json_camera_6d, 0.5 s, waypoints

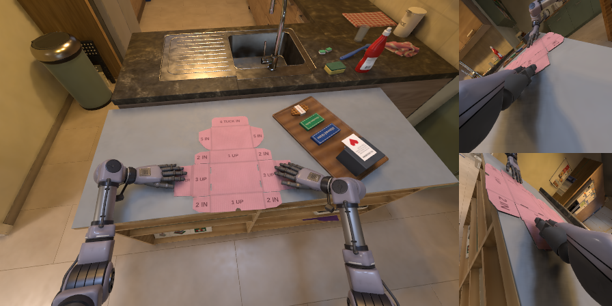R 276 143 792, -18 39 90, -79 -61 11, 31, tips 55 104 74, 30 144 95, 5 156 99, -20 145 96, -44 120 88. L -281 140 795, 22 46 86, -94 34 7, 31, tips 56 -104 74, 30 -144 95, 5 -156 99, -20 -145 96, -44 -119 89. Base. Head 0 58. Camera 1550, 0 -53 -85
{"right": {"position": [0.276, 0.143, 0.792], "rotation": [-0.591, 0.688, -0.420, -0.786, -0.609, 0.107], "gripper": 0.031, "thumb": [0.055, 0.104, 0.074], "index": [0.030, 0.144, 0.095], "middle": [0.005, 0.156, 0.099], "ring": [-0.020, 0.145, 0.096], "little": [-0.044, 0.120, 0.088]}, "left": {"position": [-0.281, 0.140, 0.795], "rotation": [0.259, 0.822, -0.507, -0.939, 0.336, 0.065], "gripper": 0.031, "thumb": [0.056, -0.104, 0.074], "index": [0.030, -0.144, 0.095], "middle": [0.005, -0.156, 0.099], "ring": [-0.020, -0.145, 0.096], "little": [-0.044, -0.119, 0.089]}, "base": [0.000, 0.000, 0.000], "head": [0.000, 1.013]}

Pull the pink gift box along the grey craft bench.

{"right": {"position": [0.269, 0.211, 0.756], "rotation": [-0.550, 0.708, -0.444, -0.817, -0.567, 0.108], "gripper": 0.015, "thumb": [0.055, 0.104, 0.074], "index": [0.030, 0.141, 0.099], "middle": [0.005, 0.147, 0.108], "ring": [-0.020, 0.142, 0.100], "little": [-0.044, 0.122, 0.085]}, "left": {"position": [-0.289, 0.224, 0.749], "rotation": [0.287, 0.811, -0.509, -0.938, 0.347, 0.024], "gripper": 0.016, "thumb": [0.056, -0.104, 0.074], "index": [0.030, -0.141, 0.100], "middle": [0.005, -0.146, 0.109], "ring": [-0.020, -0.142, 0.100], "little": [-0.044, -0.122, 0.086]}, "base": [0.000, 0.000, 0.000], "head": [0.001, 1.013]}
